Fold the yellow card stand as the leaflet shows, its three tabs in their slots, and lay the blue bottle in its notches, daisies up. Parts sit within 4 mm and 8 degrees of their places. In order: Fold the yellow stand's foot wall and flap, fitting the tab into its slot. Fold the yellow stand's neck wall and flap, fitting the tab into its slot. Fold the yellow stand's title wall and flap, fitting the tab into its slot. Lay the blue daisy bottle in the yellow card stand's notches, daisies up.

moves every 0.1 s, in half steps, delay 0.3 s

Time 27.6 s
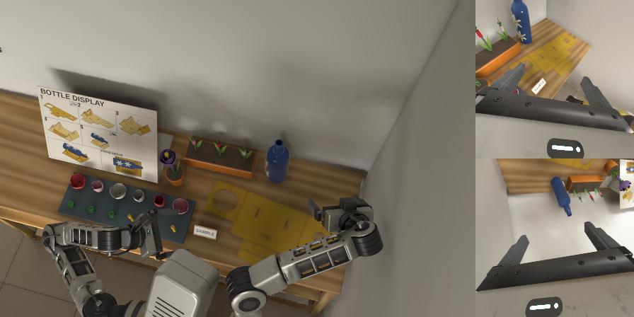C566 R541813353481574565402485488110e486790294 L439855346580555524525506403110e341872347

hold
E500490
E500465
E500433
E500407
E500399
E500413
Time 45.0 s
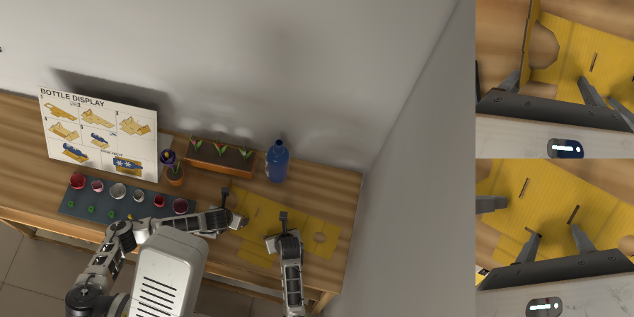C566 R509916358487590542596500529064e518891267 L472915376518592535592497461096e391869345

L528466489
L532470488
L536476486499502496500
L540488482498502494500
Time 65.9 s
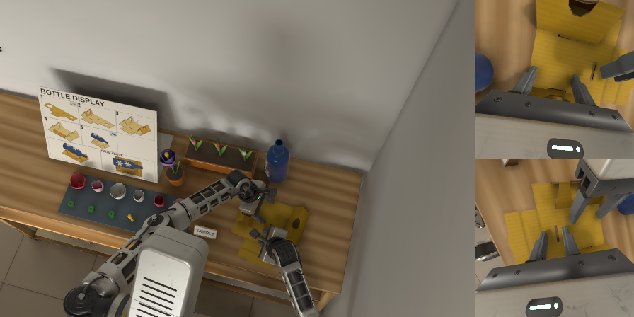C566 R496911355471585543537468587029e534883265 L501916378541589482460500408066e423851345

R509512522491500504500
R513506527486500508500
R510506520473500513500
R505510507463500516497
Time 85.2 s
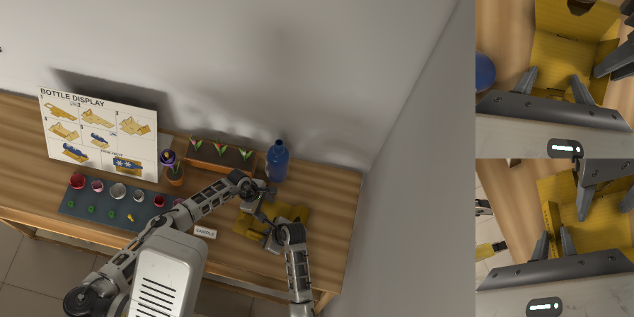C566 R497914356460590518539499592024e524886277 L502916379542589482460500408066e426850344

hold
R504498505503502497515 L497506497
R504486505509500495500 L497478497
R498462501517500494500 L497442497
R497444499524500489500 L495416498
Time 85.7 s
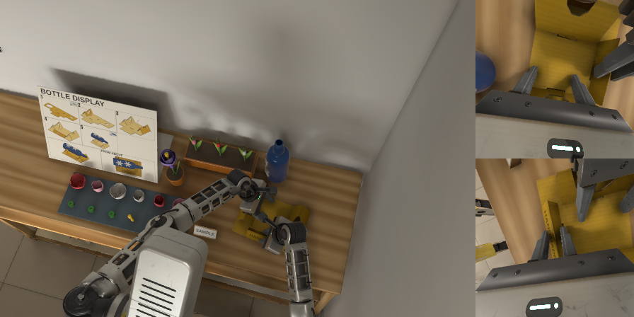C566 R497914356459590518539500592024e524886278 L502916379542589482460500408066e426850344

R500456517530500482500 L468428495
R502476540534500476508 L440448493e410514532
R500484549541502467500 L413462486
R502484551548502463509e487510483 L403466481
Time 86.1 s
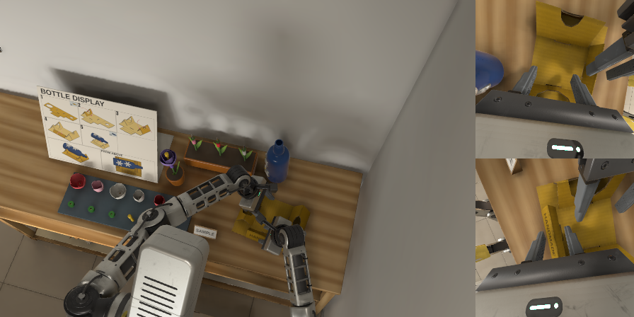C566 R497907356465589528539487591039e525886275 L501906378541590483460500408067e418849349

R504484550550502462500 L395472478
R503484552550502462509 L395476478
R502484551546500457500 L395480478
R503486546534498455509 L395482476
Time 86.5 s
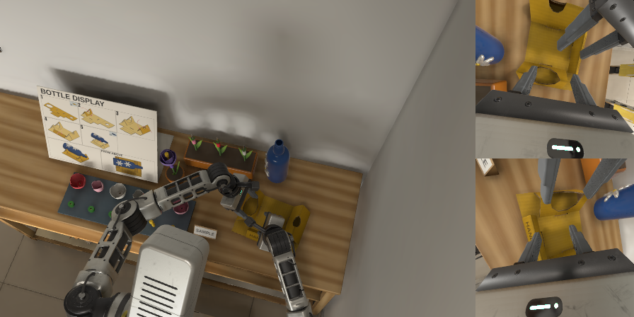C566 R498902366485583554532452582055e525887273 L485896376541590483461501408067e396852355

R503490542512498448500 L393484477
R505494541492498441509 L395486478
R506494538483498438500 L407490480
R506494538481500439509 L420492481
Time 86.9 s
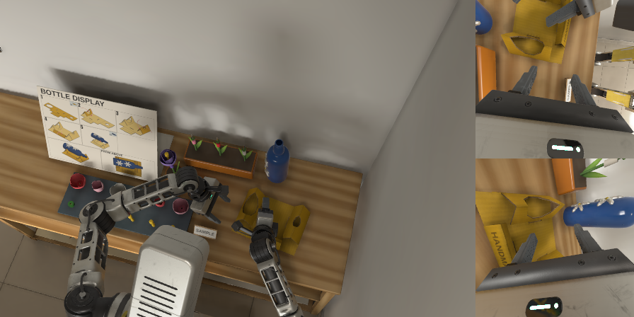C566 R498898376507562578512422561073e521889271 L462891371541590483461501408067e373853355

R506494538481500439500 L437494486
R504494539481498439504 L453496490
R503492537481498439500 L474498495
R502492538481498439500
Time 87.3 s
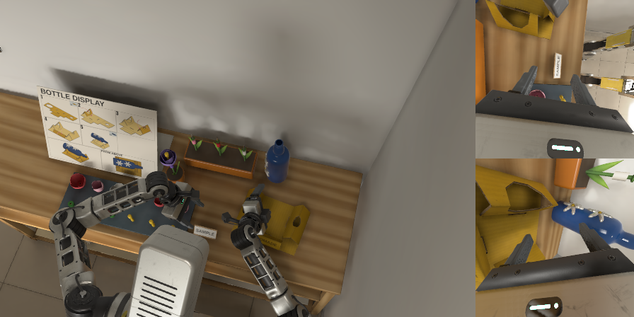C566 R499897385534560573477430568091e518886287 L442888366541590483461500408067e353851349

R502492540484498440500
R502492538484498440500
R500490534484498446500
R498490533485498454500
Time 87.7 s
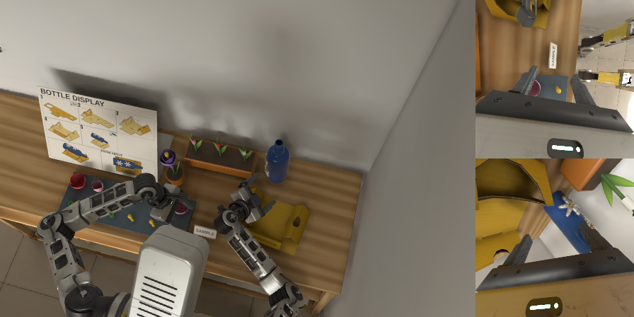C566 R500895393559548565450458576095e512880301 L435887365541590483461500408067e347850346

R498492533490500468500
R495494532494500479500
R494496519
R498498507499498498500
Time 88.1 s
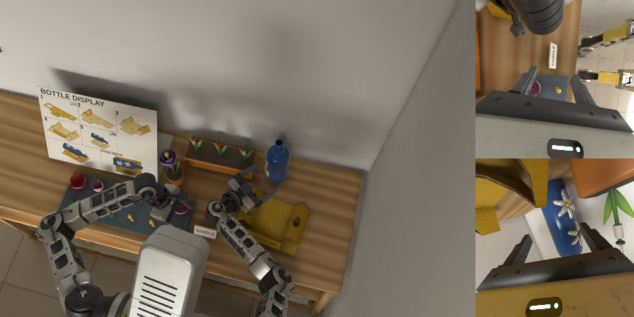C566 R500893401574528562438491578095e505874311 L436887365541590482460500408067e348850346

hold
R502502499500500500500
hold
hold
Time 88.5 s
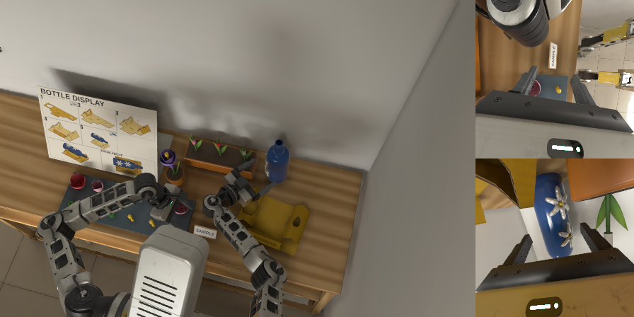C566 R499892406576522561438499578095e500871315 L436887365541590482460500408067e348850346

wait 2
R497500499 L499500498
hold
R497500499
hold
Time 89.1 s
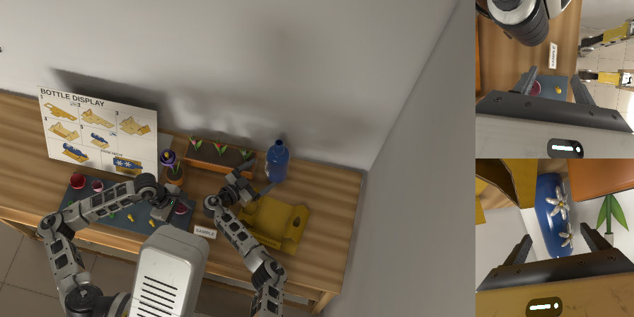C566 R499892406576522561438499578095e500871315 L436887365541590482460500408067e348850346

hold
R515504511
R530510523500498500500
R542512531
R545512534500498500500
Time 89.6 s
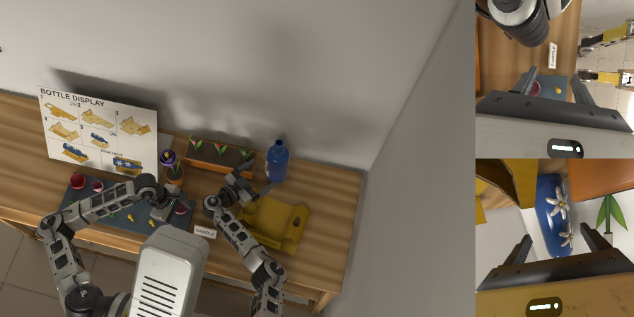C566 R499892406576522561437499578095e500871315 L435887365541590482460500408067e348850346

R541510534
R534512528
R525508520
R518506514
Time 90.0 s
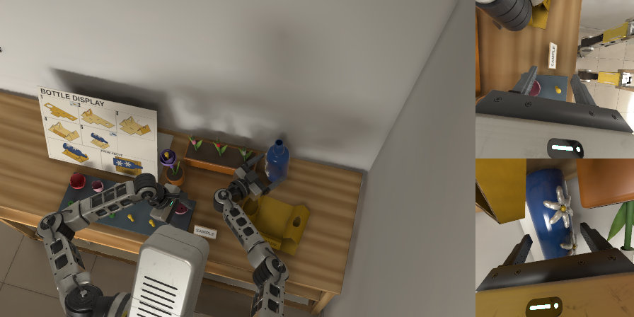C566 R508895412575522562437500577095e501869316 L435887365541590482460500408067e348850346

hold
hold
hold
R500500500500500500465
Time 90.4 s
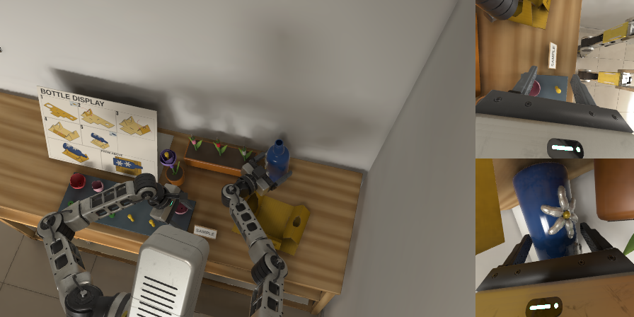C566 R513896416575522562437500577095e501866318 L435887365541590482460500408067e348850346

hold
hold
hold
hold
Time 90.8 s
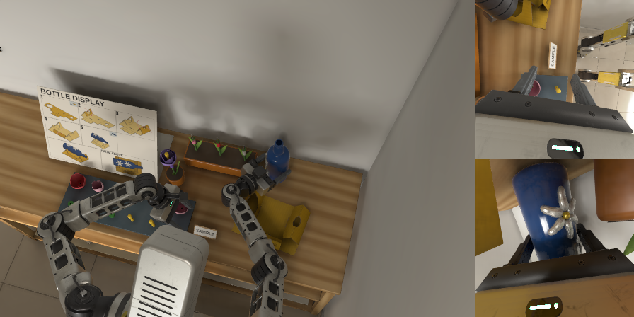C566 R513896416575522562436500577074e501866319 L435887365541590482460500408067e348850346

hold
R500498500
R500492500
R501482502
R501468502
R500460500
R500454500
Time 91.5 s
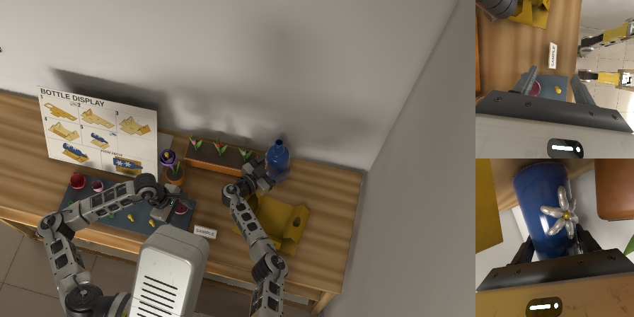C566 R513896416575523562436500577074e501866318 L436888365541590482460500408067e348850346

R500454500
R500470500
R500488500
hold
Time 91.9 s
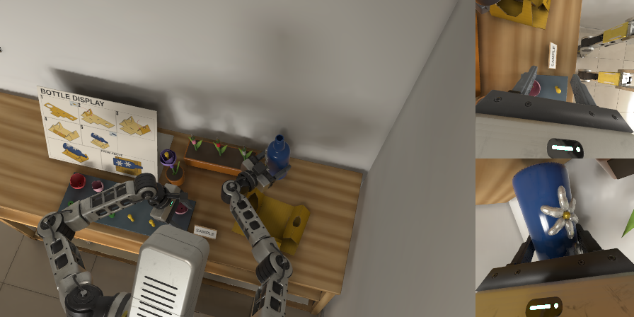C566 R513887417575523562436499577074e504865319 L436887365541590482460500408067e348850346

hold
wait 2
R503488490502502510500
R508476482504504522500
R511474472508506533500
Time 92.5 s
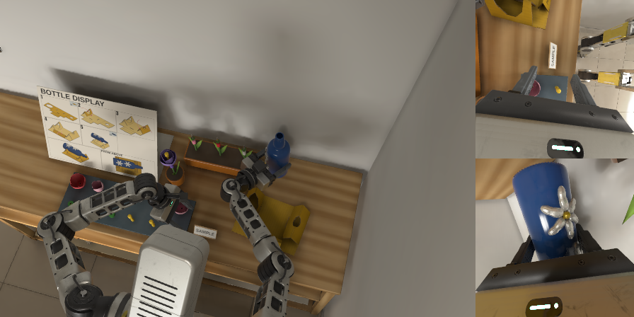C566 R513885417575522562436500577074e505865319 L435887365541590482460500408067e348850346

R506478466509510541500
R500482461509510546500
R494486457510510550500
R490492452510512550500
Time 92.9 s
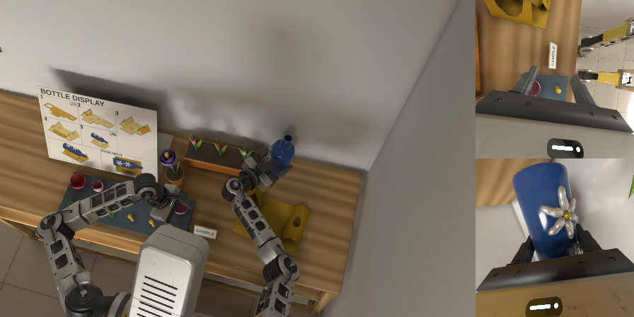C566 R514882413573532561439488579074e510866317 L436887365541590482460500408067e348850346

R486498452510512550500
R482504453510510550500
R478508453510510550500
R477514455510512550500
